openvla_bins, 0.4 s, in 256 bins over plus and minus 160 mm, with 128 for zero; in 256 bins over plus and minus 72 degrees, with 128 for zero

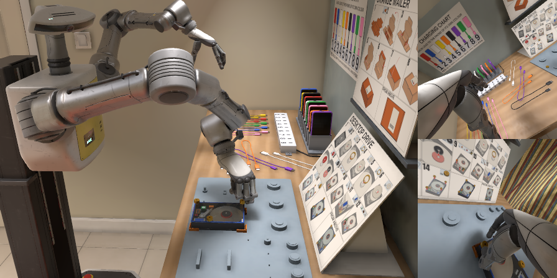R 99 180 1157, 4 94 35, 54 27 -80, 11, tips 16 31 122, 18 71 123, 6 47 80, -11 43 71. L -10 -292 1566, 3 93 38, -100 -1 9, 104, tips 9 10 133, 25 -112 135, 6 -113 135, -11 -113 131. Base. Camera 662, -2 -92 -38

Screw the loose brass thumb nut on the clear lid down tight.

129 129 128 126 44 94 28 128 128 128 128 128 128 128 128 128 128 128 128 128 128 128 128 128 128 255 128 128 128 128 128 128 128 128 128 128 128 128 128 128 128
